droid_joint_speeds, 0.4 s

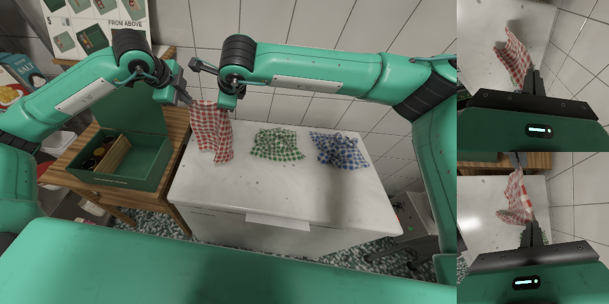R joints 97 14 -87 104 -112 78 -1, 584 98 323, 48 24 -84, 87 0 50, 2. L joints 71 54 -55 122 -109 85 147, 580 215 325, 48 -25 -84, 87 -1 50, 2. Torso joints 720. Base. Head 9 52. Camera 130 13 654, 61 9 -79, 15 -99 0

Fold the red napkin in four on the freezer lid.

[0.00, 0.01, 0.00, 0.01, 0.00, 0.00, 0.00, 0.97, 0.00, -0.01, 0.00, 0.00, -0.01, 0.00, 0.01, 0.97, 0.000, 0.000, 0.000, 0.000, 0.00, 0.00]
